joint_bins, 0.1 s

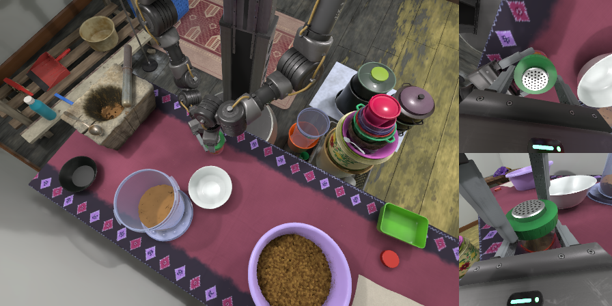R joints 8 1 -75 33 27 36 -149, 366 43 740, 62 76 -21, 78 -63 0, 69. L joints 14 1 -38 74 -60 -79 20, 365 42 781, 0 0 -100, 97 24 0, 79. Torso joints 932. Base. Camera 684 230 1614, -33 -13 -94, -36 93 0

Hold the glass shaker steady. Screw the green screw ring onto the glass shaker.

128 128 128 128 128 128 128 138 136 130 115 125 119 137 107 160 128 128 128 128
